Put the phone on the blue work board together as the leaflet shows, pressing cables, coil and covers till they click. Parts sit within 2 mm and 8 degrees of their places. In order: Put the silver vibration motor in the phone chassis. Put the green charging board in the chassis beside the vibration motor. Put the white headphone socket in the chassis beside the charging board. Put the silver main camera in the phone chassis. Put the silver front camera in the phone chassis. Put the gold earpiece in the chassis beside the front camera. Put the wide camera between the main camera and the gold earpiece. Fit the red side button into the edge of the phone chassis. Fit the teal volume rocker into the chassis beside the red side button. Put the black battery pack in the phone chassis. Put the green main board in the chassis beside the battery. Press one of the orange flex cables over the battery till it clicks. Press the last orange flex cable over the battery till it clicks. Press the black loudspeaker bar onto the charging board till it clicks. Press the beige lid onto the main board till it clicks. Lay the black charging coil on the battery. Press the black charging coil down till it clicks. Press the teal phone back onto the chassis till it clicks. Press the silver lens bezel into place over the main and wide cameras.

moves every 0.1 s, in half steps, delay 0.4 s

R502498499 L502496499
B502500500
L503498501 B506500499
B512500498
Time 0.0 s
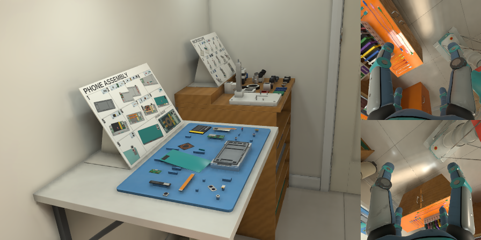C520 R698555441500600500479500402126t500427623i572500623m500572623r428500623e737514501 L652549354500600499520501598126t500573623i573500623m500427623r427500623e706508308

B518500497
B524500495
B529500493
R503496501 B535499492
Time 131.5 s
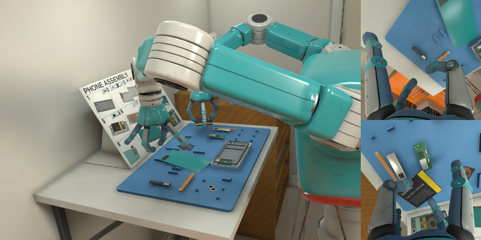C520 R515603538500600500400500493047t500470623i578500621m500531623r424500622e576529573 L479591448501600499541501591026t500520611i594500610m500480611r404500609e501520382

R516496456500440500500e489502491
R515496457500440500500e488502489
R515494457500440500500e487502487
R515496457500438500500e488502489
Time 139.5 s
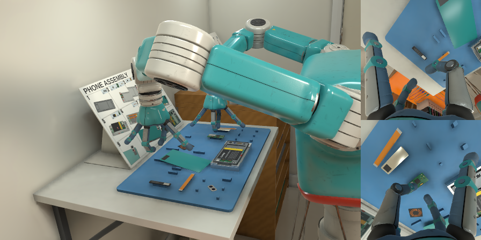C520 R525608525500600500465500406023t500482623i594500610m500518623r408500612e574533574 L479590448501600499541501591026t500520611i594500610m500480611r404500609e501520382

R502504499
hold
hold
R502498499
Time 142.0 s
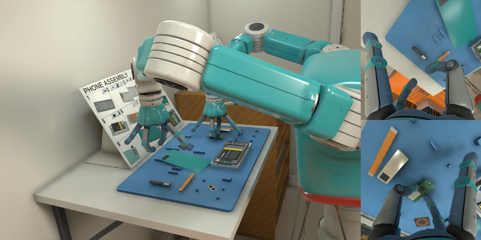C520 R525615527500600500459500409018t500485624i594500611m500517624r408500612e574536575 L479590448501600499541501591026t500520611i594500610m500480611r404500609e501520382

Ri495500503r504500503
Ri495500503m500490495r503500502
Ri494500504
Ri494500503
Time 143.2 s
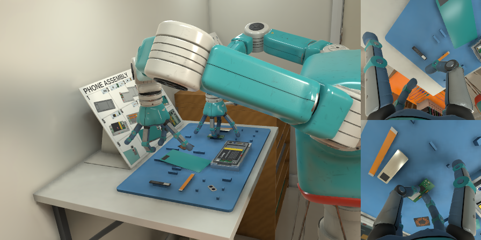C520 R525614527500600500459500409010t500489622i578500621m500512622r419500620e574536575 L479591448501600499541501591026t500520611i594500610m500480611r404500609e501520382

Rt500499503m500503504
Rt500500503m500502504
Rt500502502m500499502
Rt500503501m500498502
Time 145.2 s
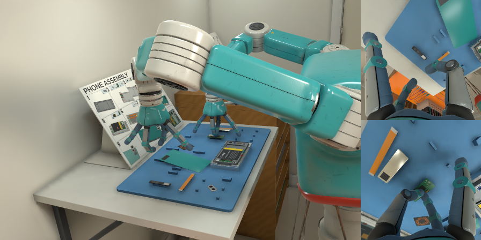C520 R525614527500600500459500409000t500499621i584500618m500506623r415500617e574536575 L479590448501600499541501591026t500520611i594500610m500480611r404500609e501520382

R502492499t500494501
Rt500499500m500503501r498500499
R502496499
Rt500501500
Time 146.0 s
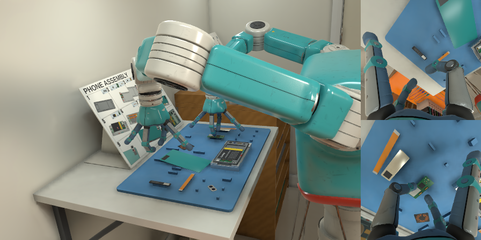C520 R525611527500600500459500409026t500480623i597500608m500519624r403500608e574535575 L479590448501600499541501591026t500520611i594500610m500480611r404500609e501520382

R502500499500500500500
R503500501
hold
hold
hold
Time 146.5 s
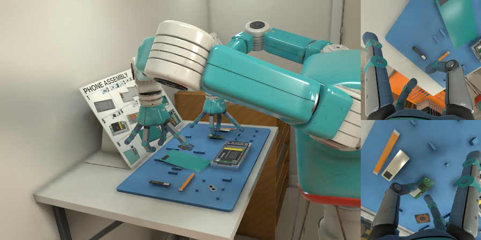C520 R525612527500600501458501409024t500481623i597500608m500519623r404500609e574535575 L479590448501600499541501591026t500520611i594500610m500480611r404500609e501520382

R502500499500498500500
R502504499500496500500
R502508499
R502508499
R502504499
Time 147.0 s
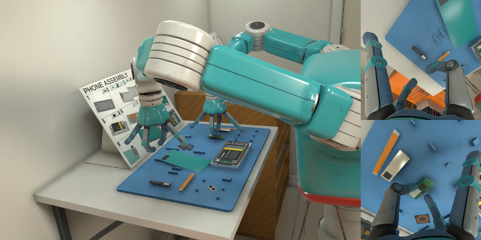C520 R525612527500600500458500409024t500481623i597500608m500519623r404500609e574535575 L479590448501600499541501591026t500520611i594500610m500480611r404500609e501520382

R502500499
hold
R502498499
hold
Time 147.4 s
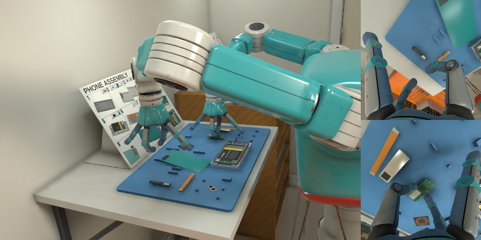C520 R525614527500600500460500408024t500481623i597500608m500519623r404500609e574536575 L479590448501600499541501591026t500520611i594500610m500480611r404500609e501520382

hold
Rt500503501m500495500
Rt500504501m500494500
Rt500505500
Rt500502499m500497499
Rt500505497i499500501m500493496r501500501
Rt500505497i496500503m500491495r504500503
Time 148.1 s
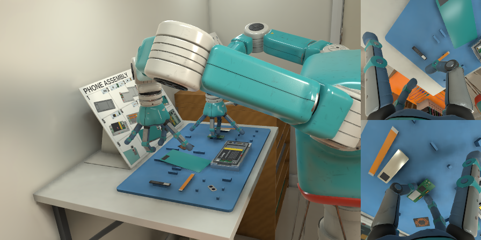C520 R525615527500600500460500408023t500482623i597500608m500518624r404500609e574537575 L479590448501600499541501591026t500520611i594500610m500480611r404500609e501520382

Rt500507497i494500505m500489495r506500505
Ri494500505r506500505
Ri495500504r505500504
Ri495500504r505500504
Rt500506497i494500504r505500504
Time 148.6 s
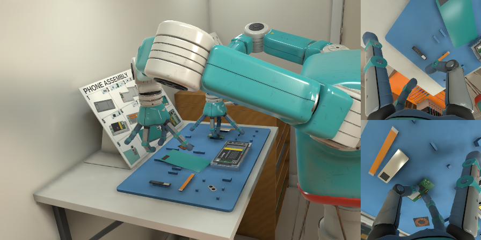C520 R525615527500600500460500408013t500486622i595500609m500513622r405500610e574537575 L479590448501600499541501591026t500520611i594500610m500480611r404500609e501520382

hold
hold
R502496499i496500503
Ri495500503
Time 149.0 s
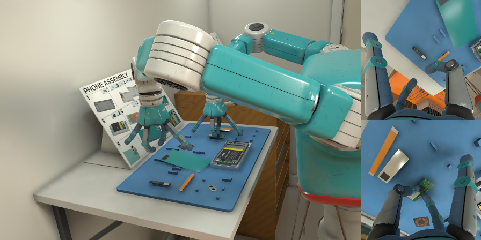C520 R525615527500600500460500408012t500487623i588500615m500512623r412500615e574537575 L479590448501600499541501591026t500520611i594500610m500480611r404500609e501520382

hold
Ri499500500
Ri500500499
Ri499500500
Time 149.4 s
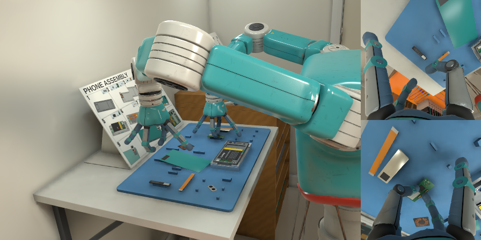C520 R525615527500600500460500408011t500487622i584500618m500512622r415500617e574537575 L479590448501600499541501591026t500520611i594500610m500480611r404500609e501520382

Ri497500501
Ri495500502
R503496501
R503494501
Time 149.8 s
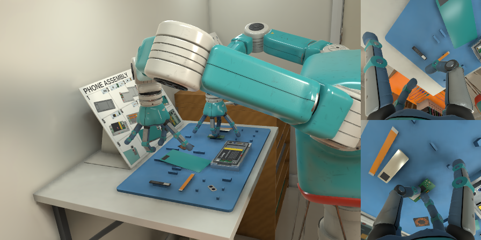C520 R525614527500600500460500408003t500490621i580500620m500507620r415500617e574537575 L479590448501600499541501591026t500520611i594500610m500480611r404500609e501520382

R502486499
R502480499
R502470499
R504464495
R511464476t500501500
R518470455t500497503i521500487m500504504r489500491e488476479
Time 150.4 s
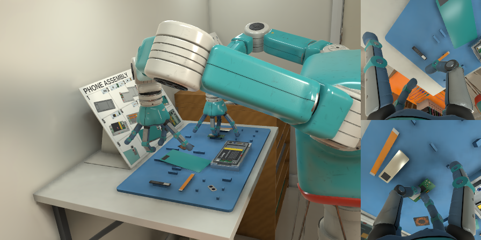C520 R525613527500600500460500408003t500490621i576500621m500507620r415500617e574536575 L479590448501600499541501591026t500520611i594500610m500480611r404500609e501520382

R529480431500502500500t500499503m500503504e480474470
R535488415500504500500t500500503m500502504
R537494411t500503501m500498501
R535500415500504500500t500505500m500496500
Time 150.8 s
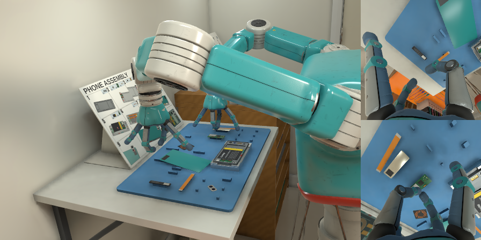C520 R526606524500600500460500408000t500492620i576500621m500504619r415500617e574531573 L479590448501600499541501591026t500520611i594500610m500480611r404500609e501520382

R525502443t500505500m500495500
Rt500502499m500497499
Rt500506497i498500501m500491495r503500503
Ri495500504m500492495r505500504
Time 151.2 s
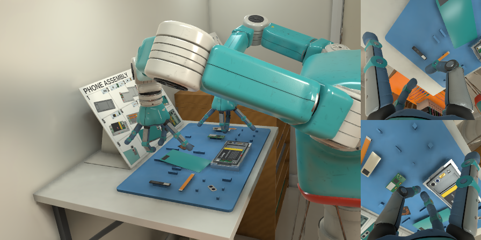C520 R532604508500600500458500409002t500491623i595500609m500507623r404500609e569529567 L479590448501600499541501591026t500520611i594500610m500480611r404500609e501520382

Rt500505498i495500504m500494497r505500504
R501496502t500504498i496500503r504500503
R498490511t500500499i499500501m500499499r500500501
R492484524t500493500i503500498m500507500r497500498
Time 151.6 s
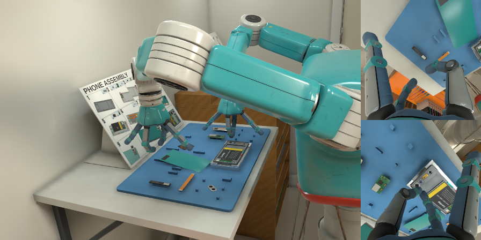C520 R535605501500600500457500410000t500494623i595500610m500504623r404500609e566528562 L479590448501600499541501591026t500520611i594500610m500480611r404500609e501520382

R482486548t500488500i505500496m500513500r495500496
R474492570500498500500t500489500m500513500
R470502585i502500498
R470512585i502500498
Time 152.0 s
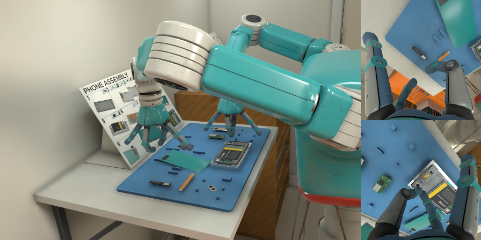C520 R535604503500600500457500410000t500494623i591500613m500505623r408500612e568528564 L479590448501600499541501591026t500520611i594500610m500480611r404500609e501520382

R475522567
R484528544i503500497
R493528522e501510504
R498524508
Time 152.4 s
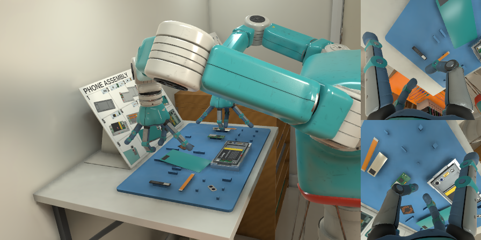C520 R530603516500600500458500409020t500483623i594500610m500516623r404500609e573530571 L479590448501600499541501591026t500520611i594500610m500480611r404500609e501520382

R500514500i503500497
R502508499
R502504499
R502502499
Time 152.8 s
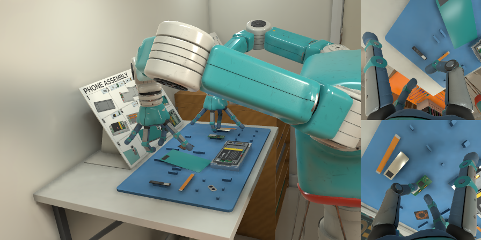C520 R526609527501600500458500409022t500482623i594500610m500518623r404500609e575534575 L479591448501600499541501591026t500520611i594500610m500480611r404500609e501520382

hold
hold
hold
R501500497
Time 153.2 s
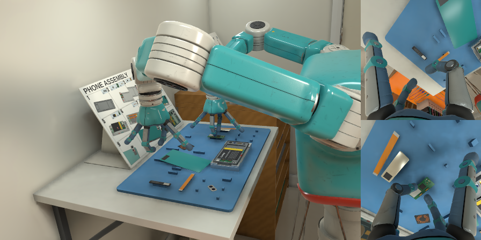C520 R525612527500600500458500409023t500482623i594500610m500518623r404500609e575535575 L479590448501600499541501591026t500520611i594500610m500480611r404500609e501520382

R501504497500498500500
R501506497
R502506499
R502504499
hold
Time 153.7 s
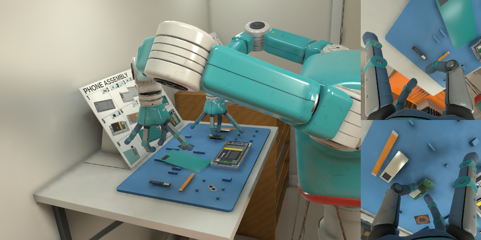C520 R525613527500600500458500409023t500482623i594500610m500518623r404500609e574536575 L479590448501600499541501591026t500520611i594500610m500480611r404500609e501520382

R502500499
hold
hold
hold
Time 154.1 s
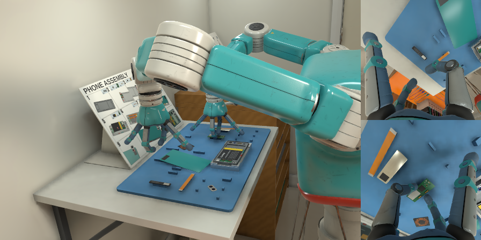C520 R525614526500600500459500409023t500482623i594500610m500518623r404500609e574536575 L479590448501600499541501591026t500520611i594500610m500480611r404500609e501520382

Rt500505500i502500498m500495500
hold
Rt500505500m500495500
Rt500502499m500496498
Rt500505496i500500499m500492495r502500502
Rt500507497i498500502m500489495r504500504
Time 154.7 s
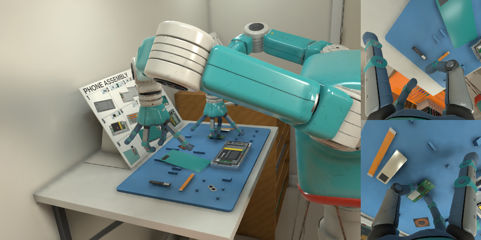C520 R525615526500600500459500409022t500483623i594500610m500518623r404500609e574537575 L479590448501600499541501591026t500520611i594500610m500480611r404500609e501520382

Rt500507497i496500503m500490496r507500505
Ri496500503r506500505
Ri495500503r505500504
Ri494500504r506500504
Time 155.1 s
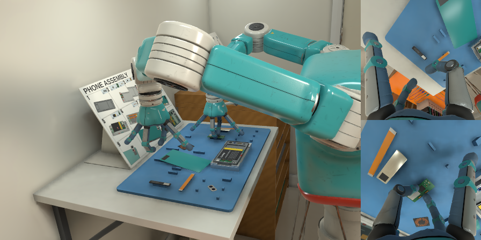C520 R525615526500600500459500409013t500487623i593500611m500514622r404500609e574537575 L479590448501600499541501591026t500520611i594500610m500480611r404500609e501520382

hold
Ri494500503
R503496501i495500503r505500503
Ri496500502r506500503
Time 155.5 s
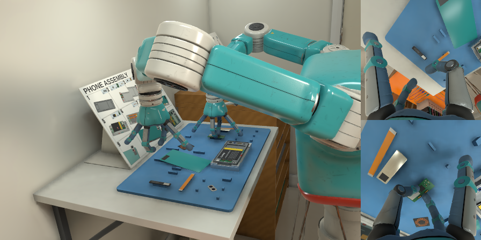C520 R525615526500600500459500409012t500487623i588500615m500513623r410500614e574537575 L479590448501600499541501591026t500520611i594500610m500480611r404500609e501520382

Ri495500502
hold
Rt500503499i496500502r504500502
hold
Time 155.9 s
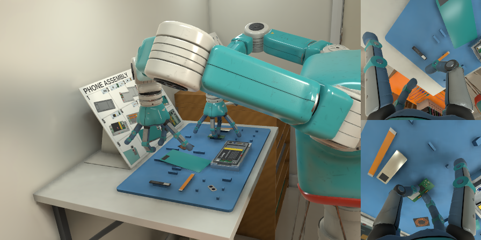C520 R525615527500600500459500409012t500488623i581500619m500513623r416500618e574536575 L479591448501600499541501591026t500520611i594500610m500480611r404500609e501520382

hold
R500496500
R500494500
R502488499r501500500
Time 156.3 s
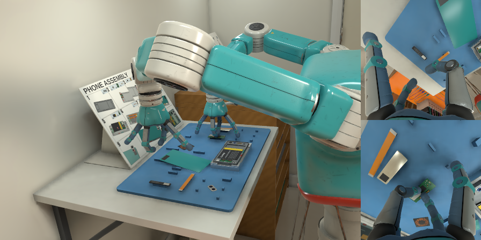C520 R525614527500600500459500409003t500491621i577500621m500508621r422500621e574536575 L479590448501600499541501591026t500520611i594500610m500480611r404500609e501520382

R502480499
R502470499
R503464493
R511466476
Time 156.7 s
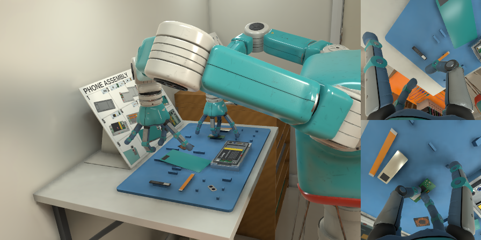C520 R525614527500600500459500409003t500491621i576500622m500508621r424500622e574536575 L479590448501600499541501591026t500520611i594500610m500480611r404500609e501520382

R521472455501502502500
R529480431
R533486416500504500500e470480462
R535494412e466482456
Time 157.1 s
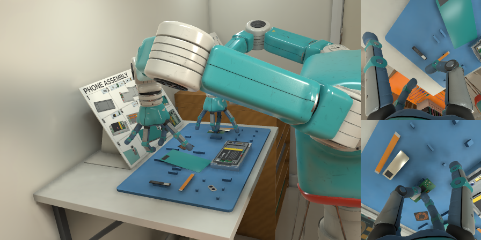C520 R525609526500600500459500409003t500491621i576500622m500508621r425500622e575534575 L479590448501600499541501591026t500520611i594500610m500480611r404500609e501520382

R534500417
R530506432498502501500
R523508448
R515510468500502500500
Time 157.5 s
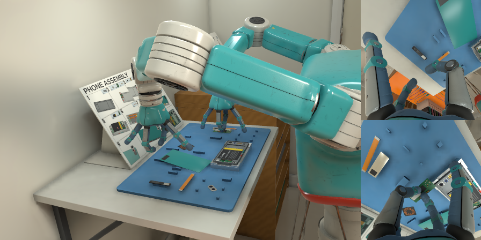C520 R531605513499600501457500410003t500491621i576500622m500508621r425500622e571530569 L479590448501600499541501591026t500520611i594500610m500480611r404500609e501520382

R508512483
R503510493
R502508499
R502504499
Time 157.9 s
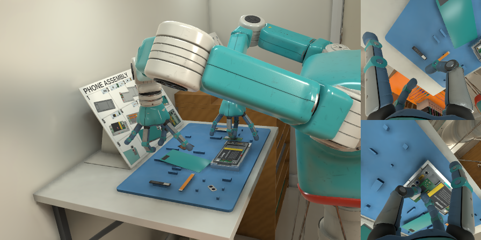C520 R537606498499600500456499410003t500491621i576500622m500508621r425500622e565529561 L479591448501600499541501591026t500520611i594500610m500480611r404500609e501520382

R502502499
hold
hold
hold
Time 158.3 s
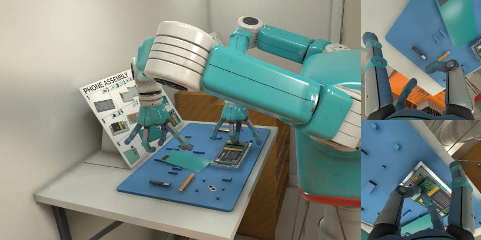C520 R538609496499600500455500411003t500491621i576500622m500508621r425500622e563530559 L479590448501600499541501591026t500520611i594500610m500480611r404500609e501520382

R502500499500496500500
R502502499500494500500
R502504499
R502502499500498500500
hold
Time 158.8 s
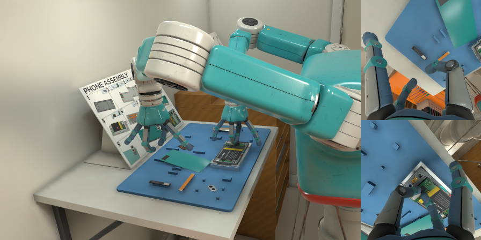C520 R538609496499600500455500411003t500491621i576500622m500508621r425500622e563530559 L479590448501600499541501591026t500520611i594500610m500480611r404500609e501520382

hold
Rr499500500
Rt500501499i505500497m500499499r494500497
Rt500496501i514500492m500504501r486500492
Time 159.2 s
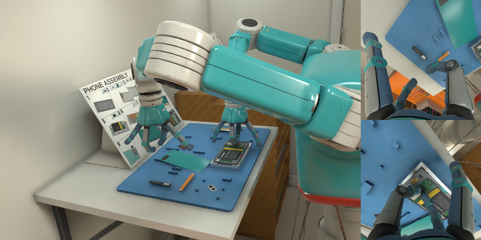C520 R538610496499600500458500409003t500491621i576500622m500508621r425500622e562531559 L479590448501600499541501591026t500520611i594500610m500480611r404500609e501520382

Rt500493502i515500491m500507503r485500491
Rm500508503r485500490
Ri510500492r489500492
Ri507500494
Rm500501500
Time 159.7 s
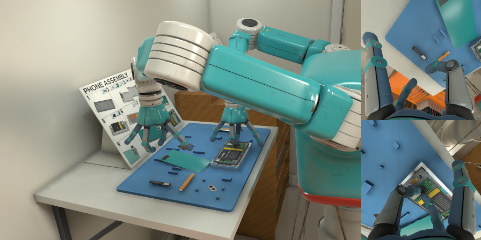C520 R538610496499600500458500409006t500490622i583500618m500509621r417500618e562531559 L479590448501600499541501591026t500520611i594500610m500480611r404500609e501520382

hold
hold
R501488504500504500500t500492500m500508500
R501478512500510500500t500484500m500517500
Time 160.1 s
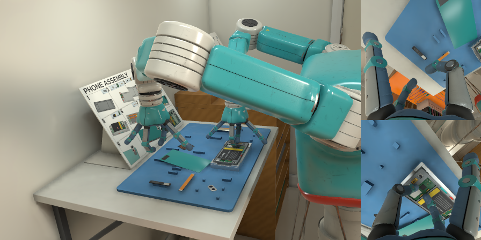C520 R538610495499600500458500409018t500484623i594500610m500516623r404500609e562531559 L479590448501600499541501591026t500520611i594500610m500480611r404500609e501520382

R501476531500524500500t500476500m500524500
R500480550500540500500t500473500m500528500e535480534
R499486568500554500500
R499488578500564500500
